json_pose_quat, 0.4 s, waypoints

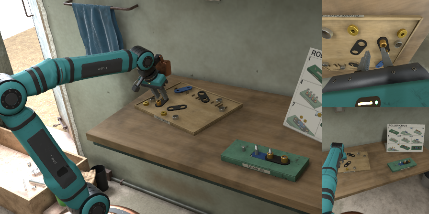R 509 25 926, 36 9 -93, -27 96 -1, 31. Camera -495 -1451 1809, 49 74 -46, 78 -61 -14
{"arm": {"position": [0.509, 0.025, 0.926], "rotation": [0.189, -0.134, 0.972, 0.022], "gripper": 0.031}}

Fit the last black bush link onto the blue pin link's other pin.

{"arm": {"position": [0.510, 0.056, 0.921], "rotation": [0.190, -0.144, 0.971, 0.027]}}
